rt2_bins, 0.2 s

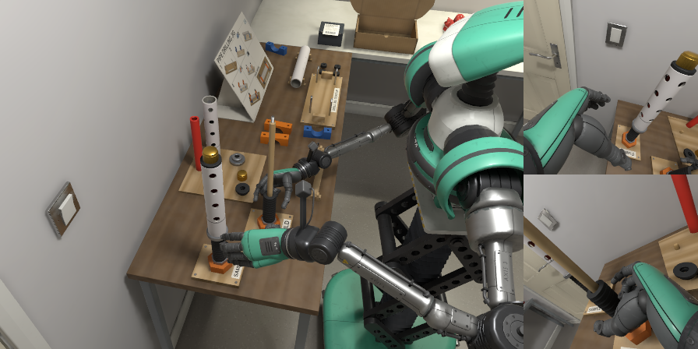R 469 -17 127, 24 94 -26, 97 -24 1, 49, tips 15 3 124, 15 90 125, 6 43 74, -10 41 66, -22 39 59. L 498 276 343, 23 -68 -70, -94 -34 1, 96, tips 15 12 123, 21 -106 124, 4 -106 125, -13 -107 122, -28 -104 102. Base. Camera 444 871 1114, 4 -71 -70, -100 -7 1

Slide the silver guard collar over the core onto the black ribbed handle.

0 128 126 129 128 128 128 125 128 128 128 128 128 128 128 128 128 128 128 128 128 128 128 128 128 128 128 128 128 0 128 128 128 128 128 128 128 128 128 128 128 128 128 128 128 128 128 128
